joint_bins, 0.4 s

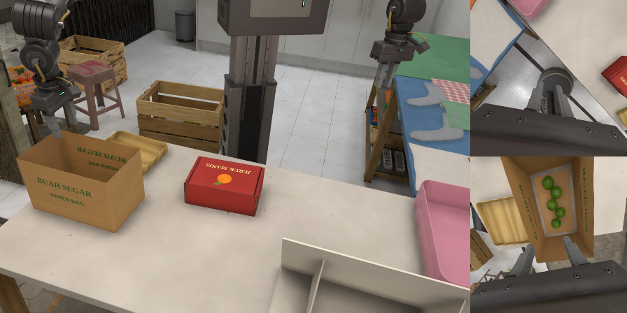R joints 100 74 -118 67 -79 12 -156, 392 -683 1013, -8 5 -100, 85 -52 -10, 57. L joints 119 30 -121 121 -64 13 -1, 459 221 1122, 0 0 -100, 2 -100 0, 22. Torso joints 863. Base. Camera 1322 -483 1533, -79 24 -57, 25 97 6

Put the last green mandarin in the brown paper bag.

133 151 143 209 118 107 186 132 128 128 128 127 128 128 128 52 128 128 128 128
